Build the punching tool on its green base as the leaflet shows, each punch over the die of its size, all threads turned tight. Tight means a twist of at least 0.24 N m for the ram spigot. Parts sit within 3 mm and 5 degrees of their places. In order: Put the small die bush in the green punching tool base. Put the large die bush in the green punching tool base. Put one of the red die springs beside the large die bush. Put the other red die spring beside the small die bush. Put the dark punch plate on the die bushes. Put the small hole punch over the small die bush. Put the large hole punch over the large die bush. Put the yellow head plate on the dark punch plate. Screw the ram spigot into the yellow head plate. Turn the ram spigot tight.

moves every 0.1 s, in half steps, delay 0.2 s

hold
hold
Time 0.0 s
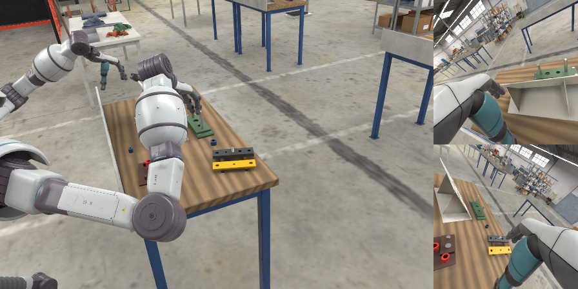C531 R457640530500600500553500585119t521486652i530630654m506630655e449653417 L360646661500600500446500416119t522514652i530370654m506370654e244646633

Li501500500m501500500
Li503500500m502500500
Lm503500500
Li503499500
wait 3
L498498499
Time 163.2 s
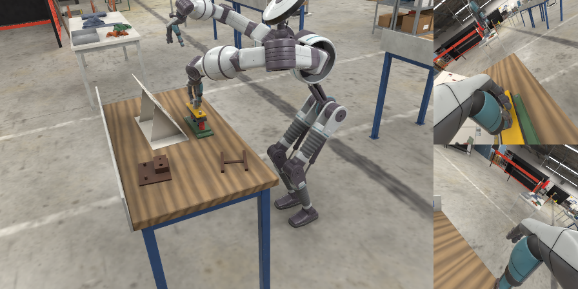C531 R426640794500600499436501577119t521486652i530630654m506630655e506618865 L460686668502600499522499403016t522458653i534428654m509416654e548611574

L499502502499606498500t499502500i500505500e412540556
L497502503498606499500i500505500e407528569
L497500505498606499500t498497499i500500499m500502500e411514576
L497502505497606497500t497491498i499501499m500504499e419502581
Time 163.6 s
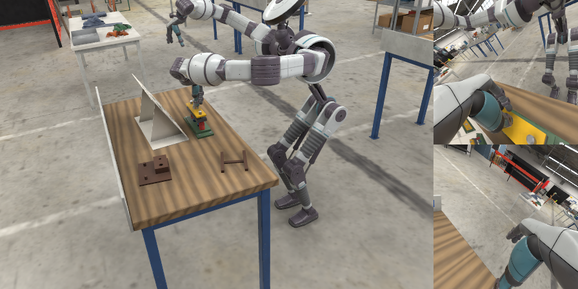C531 R426640794500600500436500577119t521486652i530630654m506630655e506618865 L460685668500600500457500410014t525459653i534433655m509415654e531621584

L498502507495608497500t496485496i499502498m500506498e429486582
L496502509496608499500t495484495i499504498m500505498e442478576
L497502513496608501500m500504499e457446576
L499500513496588499500e471438566
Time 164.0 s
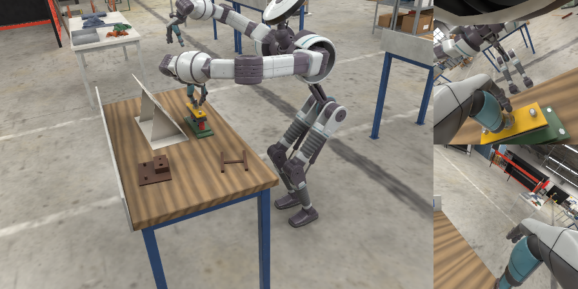C531 R426640793500600500436500577119t521486652i530630654m506630655e506618865 L460686666500600500405500468007t530455653i533435653m509420653e518620598

L502498516494558500500m500501500e481460545
L502498516496542501500i499504499e486472533
L502498516496538501500e493460533
L502498516496538501500e494462531
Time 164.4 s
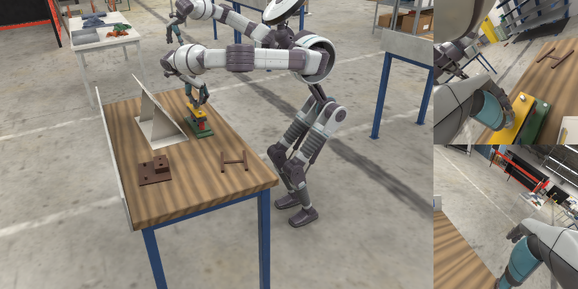C531 R426640794500600499436500577119t521486652i530630654m506630655e506618865 L459686666499600500403499526001t534450651i533434653m509423652e515611607

L504498515498538501500m500501500e495478520
L504500515499536502500e495488514
L505500517499534502500t488495498e497490511
L507500517497534503500e497490511
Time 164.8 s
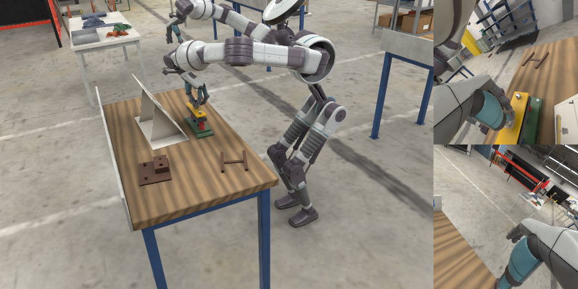C531 R425640794500600499436501577119t521486652i530630654m506630655e506618865 L459686666499600500413499550000t535449651i533433654m509424652e514606610

L507500517496534501500e498496507
L504496505500496500500i499505499e500500500
Lt487496498i499504499
hold
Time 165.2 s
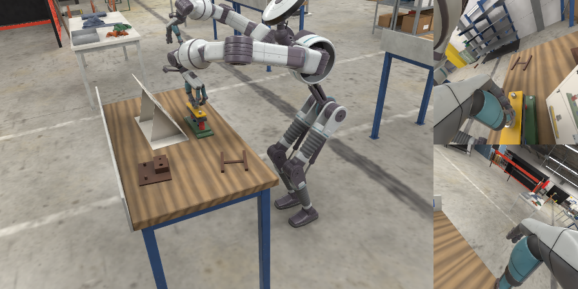C531 R425640794500600499436501577119t521486652i530630654m506630655e506618865 L458686666499600500423500564000t536449650i533433654m509424652e514606610

Li499504498
hold
Li499503499
Lt489495498
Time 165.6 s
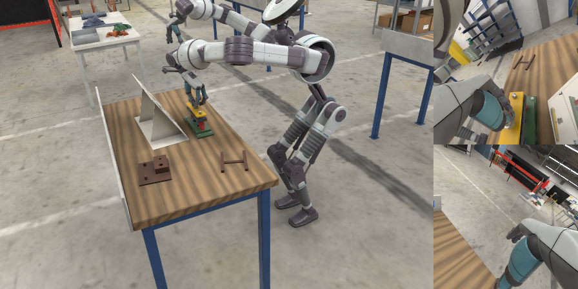C531 R425640794500600499436501577119t521486652i530630654m506630655e506618865 L458686665499600500418499558001t534450650i533434654m509424652e515606610

Lt490498498i500501499
Lt492507501i501493501m500498501
Lt490516502i501486502m500496502
Lt490518503i501483502m500495502
L503498512498492501500t488519503i500489500
L502500516498478501500t487514502i500496499
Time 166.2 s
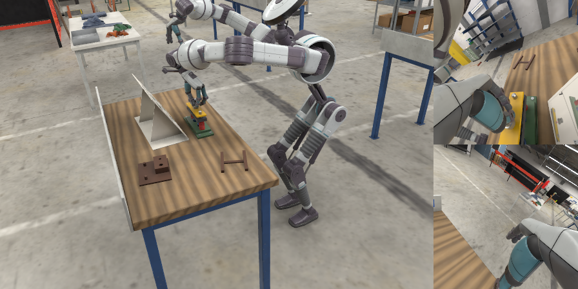C531 R426640794500600499436501577119t521486652i530630654m506630655e506618865 L459685665499600500418499558012t534455650i534424655m509421654e515606610

L501502518498468501500t486507501
L500502515500464500500t486500500e495502505
L500500508500452500500t491496500i500501500e501500498
L499500504498428501500t500494500e508504485
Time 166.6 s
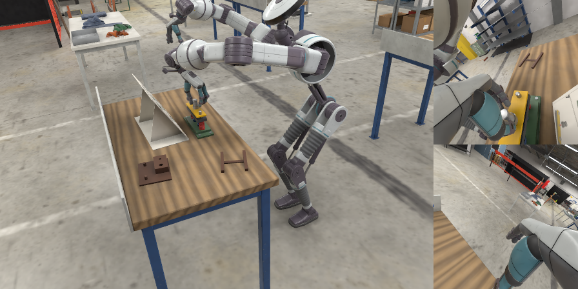C531 R426640795500600499436501577119t521486652i530630654m506630655e506618865 L459685669500600500408500539034t519473653i534417655m509419655e513607611

L501502502500412500500t506495500e517508470
L499500502500406500500t507496500
L500500500500406500500t507495500i500501500e538502448
L501500498501406502500t508494500
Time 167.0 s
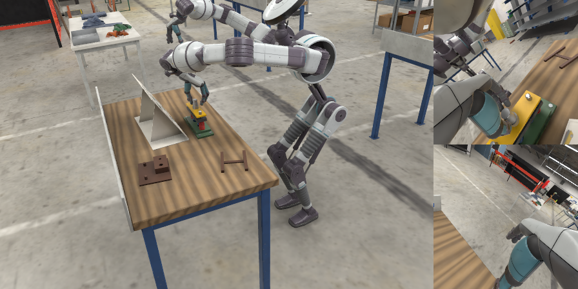C531 R426640794500600499436501577119t521486652i530630654m506630655e506618865 L459685670500600499401500489031t516470653i534418655m509419655e516609605

L501500498502418501500t506496500i500504500m500504500e546522433
L503500497502440499500i500506500m500505500
L503502497502464499500t504496499i500506500m500505500
Li500506500m500505500
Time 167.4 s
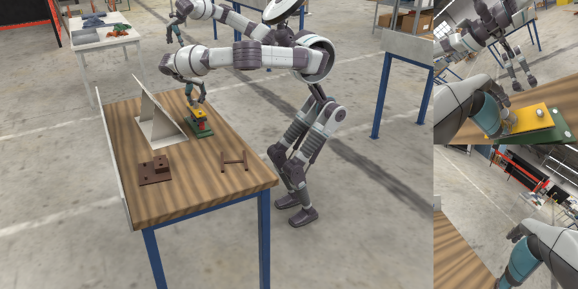C531 R426640794500600499436501577119t521486652i530630654m506630655e506618865 L458685670501600499426499433030t517471654i534420655m509421655e524611594

L503500503i500506500m500505500
Li500506500m500505500
Li500506500m500505500
Li500506500m500505500
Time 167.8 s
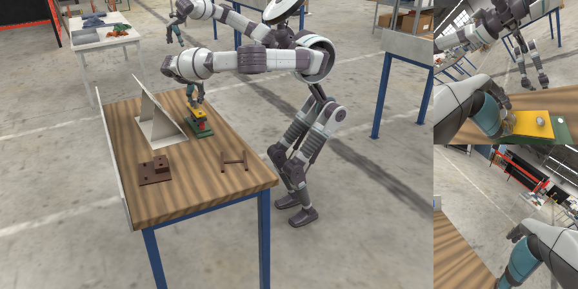C531 R426640794500600499436501577119t521486652i530630654m506630655e506618865 L458685670501600499433500426024t519472654i534428655m509427655e526611592

Li500505500m500505500
Li500502499m500501499
Lt503485498i499505498m500503498
L504500499500506500500t504472493i497510495m499508495
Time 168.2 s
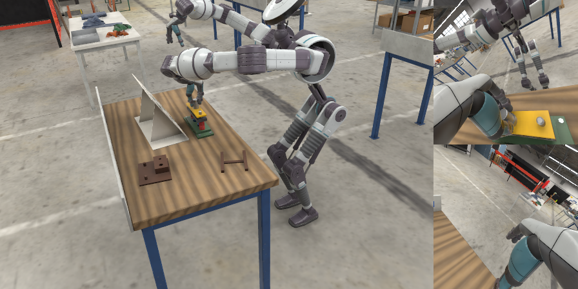C531 R426640794500600499436501577119t521486652i530630654m506630655e506618865 L458685670501600500433500426018t519472654i534434655m509433655e526611592

L502500499500520500500t506461488i496515493m499513493
L502500501498532501500e479502522
L501500504498536501500t506463488i496516493m499512494
L501500504498536501500e474502528
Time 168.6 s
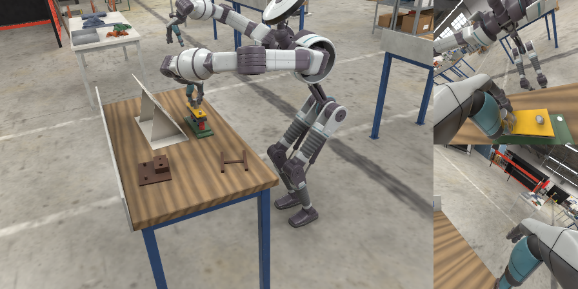C531 R426640794500600499436501577119t521486652i530630654m506630655e506618865 L458685669500600500424500435014t519469653i533435654m509435653e524612594

L501500504500536500500
L499500504500536500500t504463488i497517493e478498527
L499500504498536501500
L499500504498536501500
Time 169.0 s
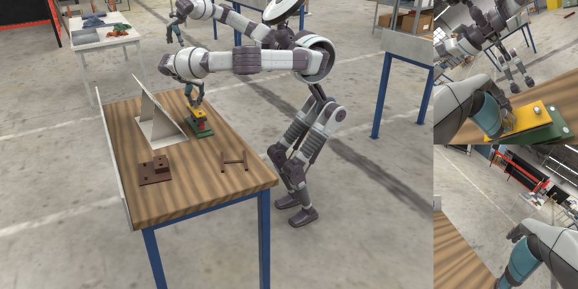C531 R426640794500600499436501577119t521486652i530630654m506630655e506618865 L458685669501600500411501454014t521469654i532434655m508435653e519613599

L499500504498536501500e482496526
L499500504498536501500t502465488i495519492
L497500505498536501500
L498500507499536502500e487496520
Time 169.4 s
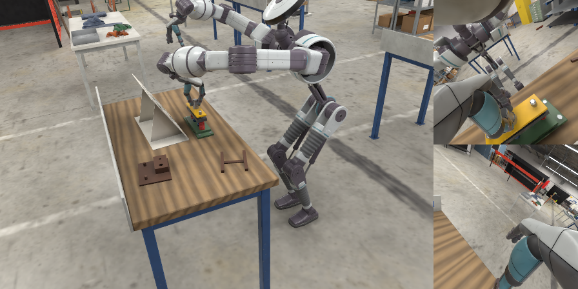C531 R426640794500600499436501577119t521486652i530630654m506630655e506618865 L458685669501600500402501482013t522468654i534433655m508435653e516613604

L498500507499536502500
L498500507498528501500t499465488i497521491
L498500507500514500500
hold
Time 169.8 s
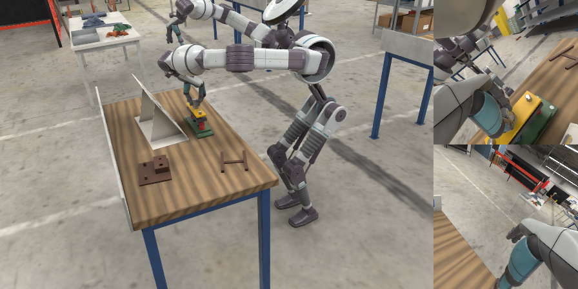C531 R426640794500600499436500577119t521486652i530630654m506630655e506618865 L458685669501600499400501505013t522468653i533432656m508435653e514613607

hold
Lt501467489i492518492
L498500507499510502500t500472491i493514494m500509495e498488509
L498500507501526502500t500476493i494513495m500507496
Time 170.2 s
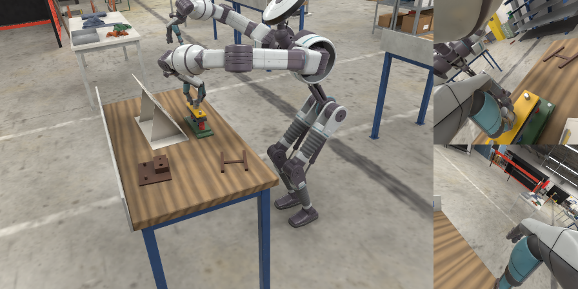C531 R426640794500600499436501577119t521486652i530630654m506630655e506618865 L458685669501600499400501507011t520466653i537434655m508435653e513614607

L500500506501538502500t499479494i496514495m500506497
L500500506501542502500t499481495i496514495m500506497e498470521
L500500508499544502500t498483495i496514495m500505498e500452529
L500498508499544502500t498484496i496513495e498470521
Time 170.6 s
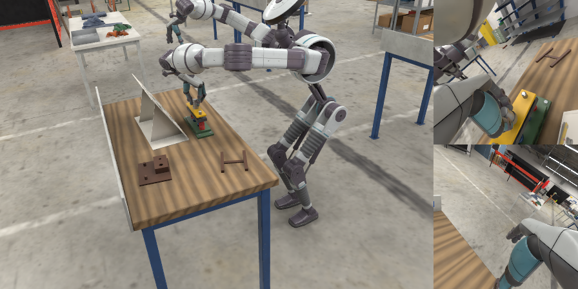C531 R426640794500600499436501577119t521486652i530630654m506630655e506618865 L458685669501600500405501530013t520466653i535431656m508435653e513611610

L498498509501542502500e497484513
L498500509501542502500t498486496i497513495e502488506
L500500508501534502500t499493499i498508498m500503499e501492504
L500498508t501501500i500501500m500500499
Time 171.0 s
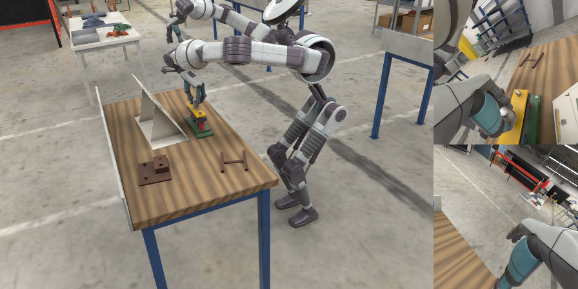C531 R426640794500600499436501577119t521486652i530630654m506630655e506618865 L458685669500600499416501554013t520465653i535429657m509434654e513606613

Lt501502500m500499500
Lt501503500i499502499m500499500
L497502505501496502500i498502499m500498500
L497502505501484502500t500503500i498502499m500498500
